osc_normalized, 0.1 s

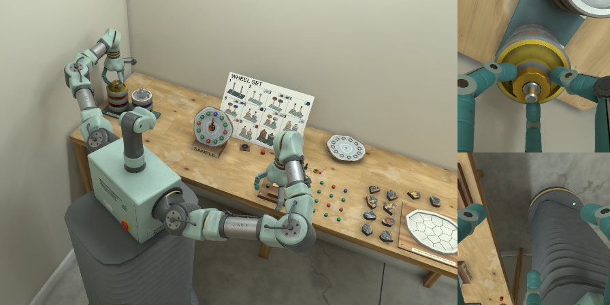R 353 -332 312, 0 1 -100, -99 17 0, 110, tips 0 -63 147, 54 31 147, -54 31 147. L 401 688 172, -1 0 -100, -10 -100 0, 45, tips 0 29 146, 29 -12 146, -26 -16 147. Base. Camera -492 -802 1409, 55 45 -70, 70 -71 10

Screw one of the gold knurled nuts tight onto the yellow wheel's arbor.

[0.000, 0.000, 0.000, 0.000, 0.000, 0.000, -0.55, 0.000, 0.000, 0.000, 0.000, 0.000, 0.000, 0.000, 0.000, 0.000, 0.001, -0.002, 0.000, 0.000, 0.000, 0.346, 0.34, 0.000, 0.000, 0.000, 0.000, 0.000, 0.000, 0.000, 0.000, 0.000, 0.000, 0.000, 0.000]
